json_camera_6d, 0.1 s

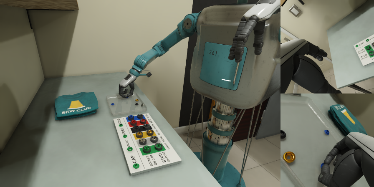R -81 24 990, -3 92 39, -85 18 -50, 0, tips 18 37 107, 19 52 109, 7 43 74. L 272 -103 430, 0 91 41, 83 -22 51, 96, tips 15 12 123, 21 -106 124, 4 -106 125. Base. Camera 429, 0 -91 -41
{"right": {"position": [-0.081, 0.024, 0.990], "rotation": [0.531, 0.344, -0.774, -0.847, 0.178, -0.501], "gripper": 0.000, "thumb": [0.018, 0.037, 0.107], "index": [0.019, 0.052, 0.109], "middle": [0.007, 0.043, 0.074]}, "left": {"position": [0.272, -0.103, 0.430], "rotation": [-0.558, -0.339, 0.757, 0.830, -0.224, 0.511], "gripper": 0.096, "thumb": [0.015, 0.012, 0.123], "index": [0.021, -0.106, 0.124], "middle": [0.004, -0.106, 0.125]}, "base": [0.000, 0.000, 0.000]}

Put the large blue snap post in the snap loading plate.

{"right": {"position": [-0.081, 0.016, 0.985], "rotation": [0.531, 0.344, -0.774, -0.847, 0.178, -0.501], "gripper": 0.000, "thumb": [0.018, 0.039, 0.105], "index": [0.020, 0.049, 0.106], "middle": [0.007, 0.043, 0.071]}, "left": {"position": [0.272, -0.103, 0.430], "rotation": [-0.558, -0.339, 0.757, 0.830, -0.224, 0.511], "gripper": 0.096, "thumb": [0.015, 0.012, 0.123], "index": [0.021, -0.106, 0.124], "middle": [0.004, -0.106, 0.125]}, "base": [0.000, 0.000, 0.000]}
